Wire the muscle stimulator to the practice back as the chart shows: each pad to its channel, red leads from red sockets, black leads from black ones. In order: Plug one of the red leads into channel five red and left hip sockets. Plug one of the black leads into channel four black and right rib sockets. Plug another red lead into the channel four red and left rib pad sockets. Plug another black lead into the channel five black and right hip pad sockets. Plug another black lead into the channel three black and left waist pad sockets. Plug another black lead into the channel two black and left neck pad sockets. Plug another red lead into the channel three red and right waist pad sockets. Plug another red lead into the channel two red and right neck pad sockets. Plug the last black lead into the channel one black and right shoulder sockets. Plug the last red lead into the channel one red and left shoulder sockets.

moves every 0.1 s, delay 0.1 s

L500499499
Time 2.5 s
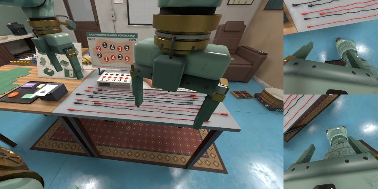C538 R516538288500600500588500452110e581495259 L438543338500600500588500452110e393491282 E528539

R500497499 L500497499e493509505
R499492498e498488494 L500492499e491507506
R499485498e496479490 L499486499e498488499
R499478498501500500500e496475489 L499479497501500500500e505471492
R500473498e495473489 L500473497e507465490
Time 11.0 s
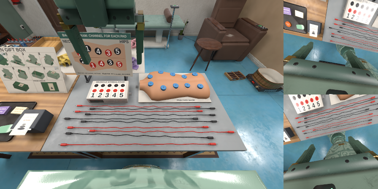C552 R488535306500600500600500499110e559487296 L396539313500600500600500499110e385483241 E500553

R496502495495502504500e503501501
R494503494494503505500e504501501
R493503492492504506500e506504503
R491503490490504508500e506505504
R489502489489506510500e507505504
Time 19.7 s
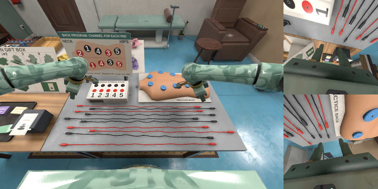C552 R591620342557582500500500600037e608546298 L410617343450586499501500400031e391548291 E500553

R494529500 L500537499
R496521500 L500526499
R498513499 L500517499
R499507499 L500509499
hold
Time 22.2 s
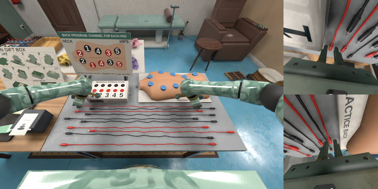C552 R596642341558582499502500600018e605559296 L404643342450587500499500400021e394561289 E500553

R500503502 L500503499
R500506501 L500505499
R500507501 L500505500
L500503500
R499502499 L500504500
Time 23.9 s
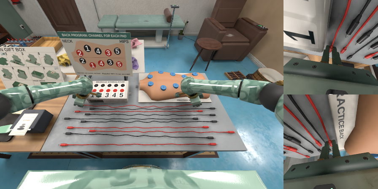C553 R596640343555583499503498600010e606558296 L406641343452588501499501400010e394561289 E500553

R501476505508508513500 L518469507508492487500
R500477505508509513500 L517471507508491486500
R500477506508509513500 L517472507509491486500
R501478505508508514500 L517474507509491487500
R502478505509508514500 L519474507509491486500
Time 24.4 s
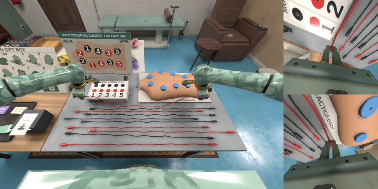C552 R596626346533594507522486597010e619549288 L416624347475596510518515403010e387552286 E500553

R502478505509509513500 L520475507508491486500
R502478505508509513500 L521478508508491486500
R502478506508508514500 L522480508509492486500
R502478506509508514500 L524481508509492486500e495494495
R502478506509508513500 L524482508509491486500
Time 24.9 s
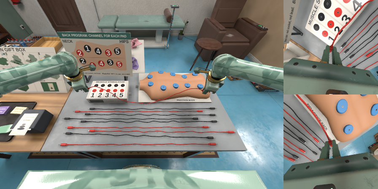C552 R597615349513598518539479589010e627545280 L427612351495597522537522410010e384550283 E500553

R502479507508508513500 L524485508509491486500
R501480508508508514500 L525488508509492486500
R502480508509508514500 L526490508509492486500
R502481509509509513500 L526492507509491486500
R502483511508509513500 L526495507509491487500
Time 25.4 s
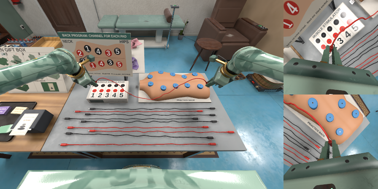C552 R598604353492594533558477578010e633543271 L440605355515591538557524421010e383550281 E500553

R502485513508508513500 L526497508509491487500
R502488514509508514500 L526498508509492486500
R502491516509508514500 L526498507509492486500
R501497516509508513500 L526498506509491487500
R501502516509509513500 L526499507509491486500
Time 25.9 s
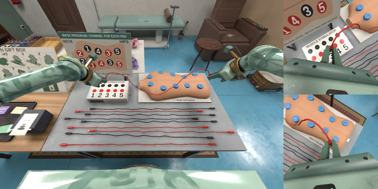C552 R599597361477584550574483565010e635543266 L454603359529578555574518436010e384556281 E500553

R502508514509509513500 L526502506509492486500
R502512511509508513500 L525505505510492487500
R502515508509508513500 L523510505510491487500
R503518505508508513500 L520516504509491487500
R502521502507507511500 L515523503507493490500
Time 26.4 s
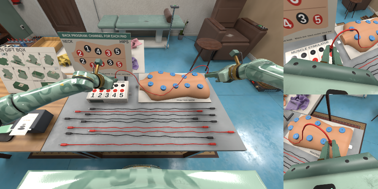C552 R600601368467567567587493550010e636548264 L468605363536559572587506451010e390569281 E500553

R501523501505505507500e498509500 L511527501505496494500e513525492
R500520500503502504500 L506525500502498497500
R500516500 L501519500
R500511499 L500511500500500500500
R500505499 L500505499
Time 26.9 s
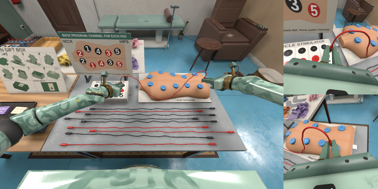C552 R600612369465557574590500543010e635553263 L473617364537550578591500458010e396581277 E500553

hold
hold
hold
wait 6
R503502500 L498505500
R506505502 L496509500
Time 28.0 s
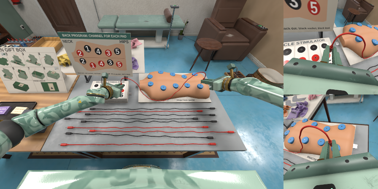C552 R601613369465557574590500543010e634554264 L473618364537550578591500458010e396581277 E500553

R505507502
R504506501 L499502499
R503506501500501500500 L499504499
R501507500 L499509499
R500508499 L500510500
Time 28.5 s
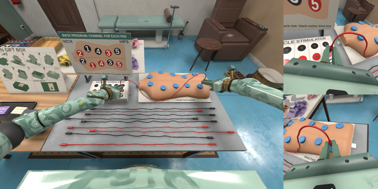C552 R603617370465557574591500543010e633557264 L472622364537550578591500458010e397583276 E500553

R500508499 L500509500
R500505499 L500506499
hold
hold
hold
